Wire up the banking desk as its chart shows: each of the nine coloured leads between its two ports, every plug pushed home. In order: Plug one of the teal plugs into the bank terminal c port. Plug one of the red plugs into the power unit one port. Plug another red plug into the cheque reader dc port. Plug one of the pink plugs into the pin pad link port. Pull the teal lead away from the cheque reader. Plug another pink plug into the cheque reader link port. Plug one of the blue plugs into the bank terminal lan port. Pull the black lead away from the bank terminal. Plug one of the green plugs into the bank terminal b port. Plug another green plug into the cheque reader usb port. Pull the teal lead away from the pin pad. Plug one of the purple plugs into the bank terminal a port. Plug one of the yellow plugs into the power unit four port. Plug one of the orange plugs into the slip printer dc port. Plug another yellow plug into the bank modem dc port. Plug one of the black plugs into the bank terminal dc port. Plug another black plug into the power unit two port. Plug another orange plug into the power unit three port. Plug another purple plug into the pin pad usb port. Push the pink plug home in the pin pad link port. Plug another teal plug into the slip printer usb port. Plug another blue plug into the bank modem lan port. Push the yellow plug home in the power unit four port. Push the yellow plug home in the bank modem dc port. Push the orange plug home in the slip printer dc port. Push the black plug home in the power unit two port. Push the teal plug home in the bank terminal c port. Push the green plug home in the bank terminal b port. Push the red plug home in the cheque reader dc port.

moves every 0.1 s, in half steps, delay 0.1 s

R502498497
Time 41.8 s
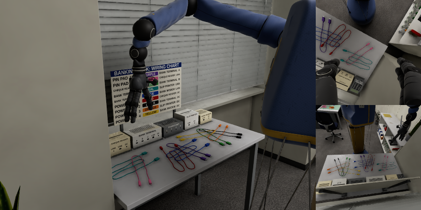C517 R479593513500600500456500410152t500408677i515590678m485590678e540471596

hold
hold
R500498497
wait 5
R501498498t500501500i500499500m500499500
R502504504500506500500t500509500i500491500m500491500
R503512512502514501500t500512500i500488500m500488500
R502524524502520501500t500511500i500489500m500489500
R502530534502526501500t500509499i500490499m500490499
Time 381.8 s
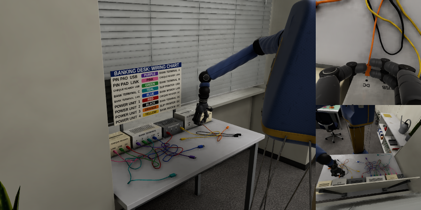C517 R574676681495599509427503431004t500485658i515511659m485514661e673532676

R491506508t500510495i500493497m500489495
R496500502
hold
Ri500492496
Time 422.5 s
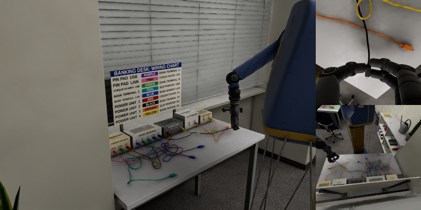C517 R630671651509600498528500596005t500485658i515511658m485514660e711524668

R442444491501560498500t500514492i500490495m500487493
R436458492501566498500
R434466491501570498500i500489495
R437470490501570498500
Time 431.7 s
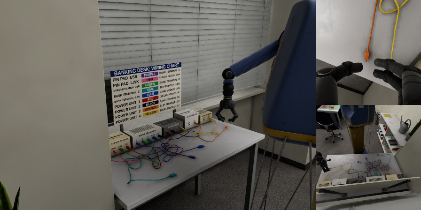C517 R625672687504599509411500545025t500475659i515523660m485523660e711525667

hold
hold
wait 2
R497504490500502500500
R495514484500504500500
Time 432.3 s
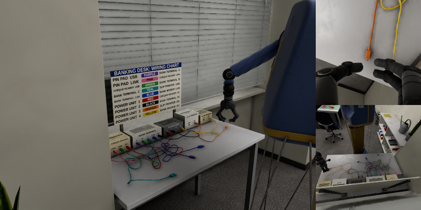C517 R626672687505599509411500546025t500475659i515523660m485523660e711524667

R488528476500506500500
R484538471499506502500
R488540476499506502500e469512512
R495534486
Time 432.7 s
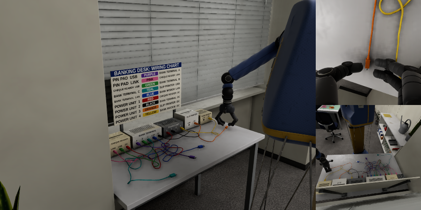C517 R624679682505600508413500550025t500475659i515523660m485523660e707527669

R498524493
R502516494
R502504497
R502502497
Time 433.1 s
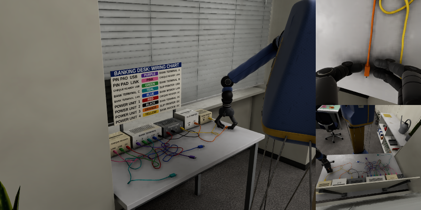C517 R623684681505600508414500551024t500476658i515522659m485523660e703528670

Rt500505500i500496501m500495500
hold
R502502497t500505500m500495500
Rt500503500i500497501m500495500
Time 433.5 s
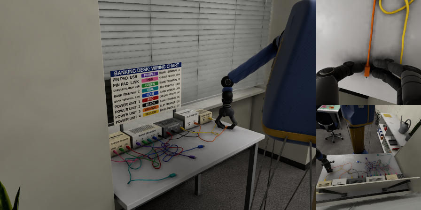C517 R623684681504600508414500551017t500480658i515519658m485519660e703528670

Ri500497502m500495500
Rt500502501i500497502m500495500
Rt500503501i500497502m500495500
Rt500503501i500497502m500495500
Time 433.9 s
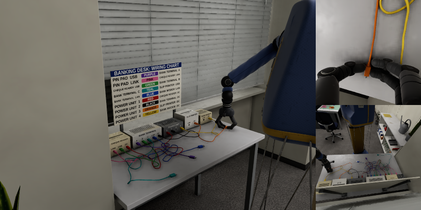C517 R623684681504600508414500551010t500482658i515516659m485514660e703528670

Rt500498500i500496501m500500499
Rt500498500m500501499
Rt500502499i500499500m500497498
Rt500509496i500496498m500491496
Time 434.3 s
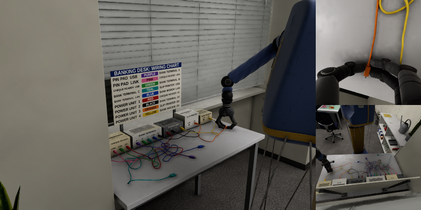C517 R623684682504600508414500551009t500482658i515513659m485514660e703528670

Rt500514493i500492496m500487494
Rt500514492i500491496m500487494
Ri500491496
Rt500514492
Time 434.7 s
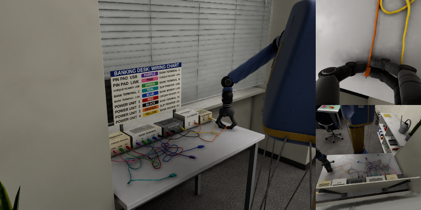C517 R623684681505600508414500551005t500484658i515512658m485512660e703528670

Ri500491496
hold
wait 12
Rm500486493
Rt500510494i500494497m500490494
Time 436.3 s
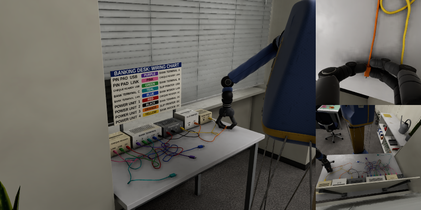C517 R623684681505600508414500551005t500484658i515512658m485513660e703528670

Rt500501498i500503500m500500498
Rt500493501i500510502m500509500
Rt500491501i500511502m500511500
Rt500490502i500512503m500511501
Rt500492502i500510503m500505500
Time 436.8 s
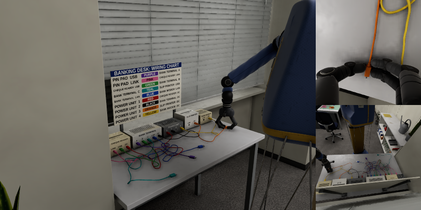C517 R623685681505600508414500551014t500480657i515517658m485519660e703528670

Rt500494502i500509503m500501500
Rt500495502i500508504
R500498497t500496502
R500494497501500498500t500497502
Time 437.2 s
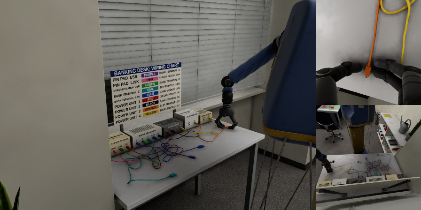C517 R623684681505600508414500551026t500474658i515523658m485523660e703528670

R501492498i500506504
R501490498t500502500i500502502
Rt500506498i500498499m500498499
Rt500508497i500494497m500496499
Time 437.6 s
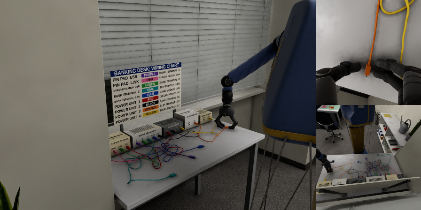C517 R623683681505600509414500551031t500472660i515527661m485523660e704528670

Rt500507497i500493497m500496498
Rt500499501i500499500m500501501
R500496497i500501501
R500496497502502504500
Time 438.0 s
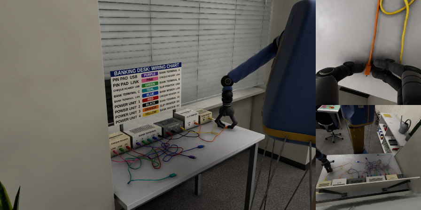C517 R623683681505599509414500551019t500479657i515521659m485520659e704528670

R501498498503504510500
R504498498505506516500
R504498498508510523500
R502498497508510523500
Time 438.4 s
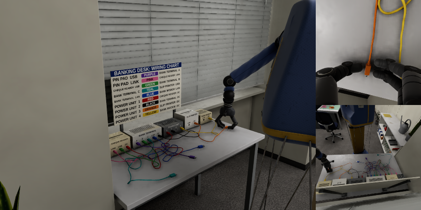C517 R623683681499599511415494553025t500475659i515523660m485523660e708527668

R501498498507506518500
R500500500503504510500
R498506499
R500506497500500503500
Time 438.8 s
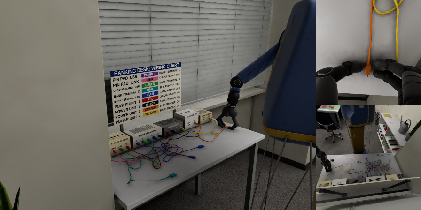C517 R623683682489598515420482557024t500476658i515523660m485523660e715524666

Rt500502501i500498500m500497500
Rt500505501i500495500m500495500
R498504499m500495500
Ri500495500m500495500
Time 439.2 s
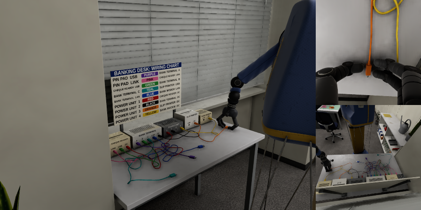C517 R623684681488598515420482557021t500478657i515521660m485521660e715524666

Rt500503501i500495500m500495500
Rt500503501i500495500m500495500
R498504499t500503501i500495500m500495500
Rt500503501i500495500m500498500
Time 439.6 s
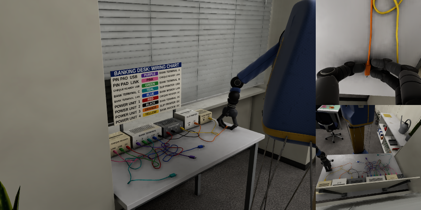C517 R623684682488598515420482557011t500481658i515515660m485515660e715525666

Rt500498501i500495500m500500499
Ri500495500m500500499
Rt500501500i500499500m500498499
Rt500507498i500496497m500493497
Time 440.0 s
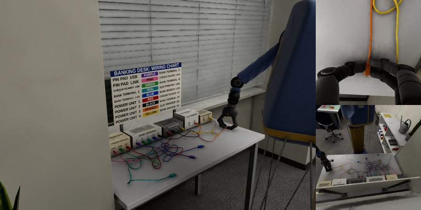C517 R623684682488598515420482557008t500482657i515510660m485514660e715524666

Rt500512495i500492495m500489495
Rt500514493i500489494m500487494
Rt500514493
hold
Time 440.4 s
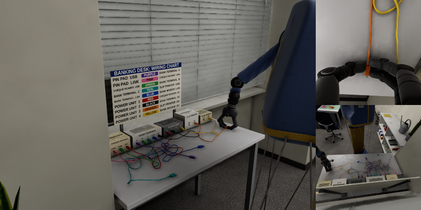C517 R623684682488598515420481557005t500483657i515509659m485513659e715524666

Rt500515492m500488494
hold
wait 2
R500494497
R501480498
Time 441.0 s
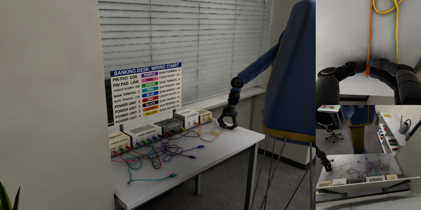C517 R623684682488598515420481557005t500483658i515509659m485513659e715524666

R501458498
R499440494500498500500
R484432488501492498500i500489494m500486493
R462432481501482496500
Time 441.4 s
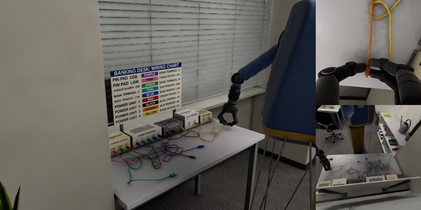C517 R623675681487598515419481556005t500484658i515509659m485513660e720522664

R436438472500470493500
R410444463499460492500
R395454456500454490500
R390464453503452490500
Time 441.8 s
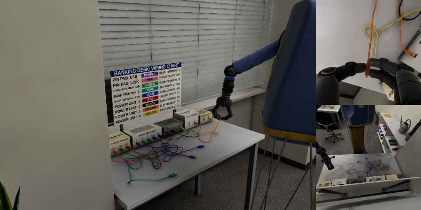C517 R607662675488599512408484535004t500484658i515509659m485512660e715523666

R387474451503450490500e392522537
R388482449503448490500e378518533
R387492451504450491500e376516529
R388502449506450492500
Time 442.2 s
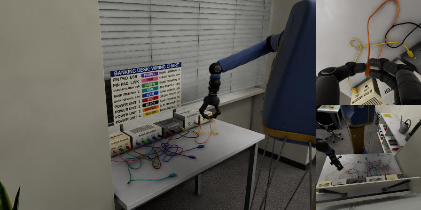C517 R584658665491599510400491498004t500484658i515509659m485512660e692527673

R388512449506450492500
R392520451506452492500
R396530452506452495500
R404536455508456496500e386528495
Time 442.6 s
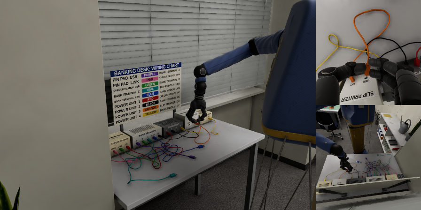C517 R559662655493599511408497462004t500484658i515509659m485512660e664532677

R418540463507462498500e402524491
R432538471506470499500e418520489
R447536488503480500500e443522490
R456532502503486500500
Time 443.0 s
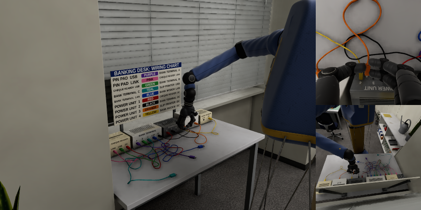C517 R542671648492599513421502439004t500484658i515509659m485512660e641537675

R468528516
R474524521
R483516520
R489508512
